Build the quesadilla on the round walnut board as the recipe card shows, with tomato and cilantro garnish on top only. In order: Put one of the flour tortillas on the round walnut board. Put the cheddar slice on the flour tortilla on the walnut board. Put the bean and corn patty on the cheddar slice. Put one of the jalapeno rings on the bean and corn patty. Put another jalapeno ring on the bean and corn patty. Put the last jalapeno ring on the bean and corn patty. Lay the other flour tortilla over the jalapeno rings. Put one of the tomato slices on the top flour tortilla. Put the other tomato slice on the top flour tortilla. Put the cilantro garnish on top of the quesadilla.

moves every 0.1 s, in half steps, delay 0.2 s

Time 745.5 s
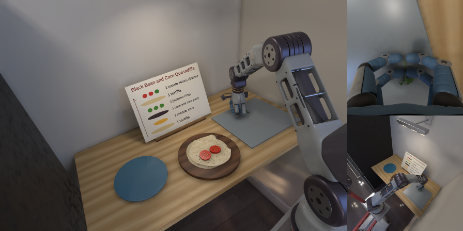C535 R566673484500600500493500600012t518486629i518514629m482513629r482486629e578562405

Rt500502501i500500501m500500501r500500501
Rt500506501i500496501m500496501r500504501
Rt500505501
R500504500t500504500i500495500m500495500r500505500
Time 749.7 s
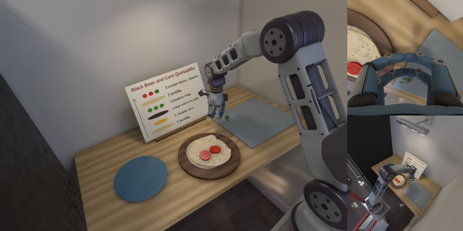C535 R529652450500600501554499584000t518493630i518506630m482507630r482494630e565542376

R422500427500538500500
R425504429500538500500
R430510434500538500500
R448524449500536500500r500501499
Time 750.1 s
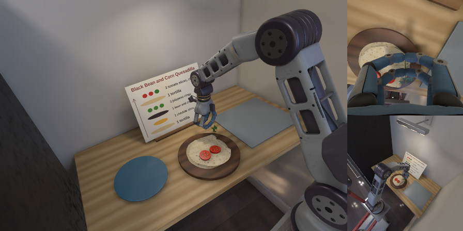C535 R513652435500600500575499567000t518493630i518506630m482507630r482494630e559541369

R468540468499532502500m500499499
R485550487499520502500
R492550493
R497538498
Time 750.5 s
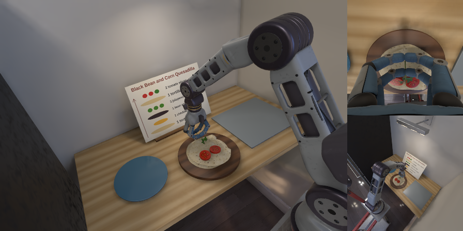C535 R505658427500600500587500550000t518493630i518506630m482507630r482494630e555541368

R500524500
hold
R500504500
hold
